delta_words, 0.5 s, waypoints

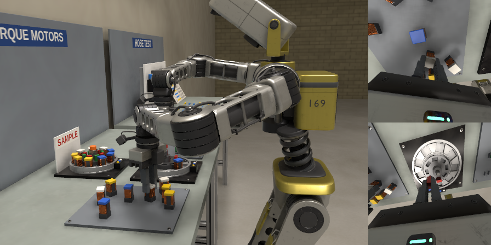R -73 301 1146, 0 100 0, 17 -1 99, 9. L -105 379 914, 0 100 0, 56 0 83, 22. Base. Camera 422, 0 21 98, 100 2 0

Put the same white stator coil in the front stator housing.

R left 3 down 25 near 7 tipaway 0 close 9 L down 1 tipaway 0 close 21 B500500500
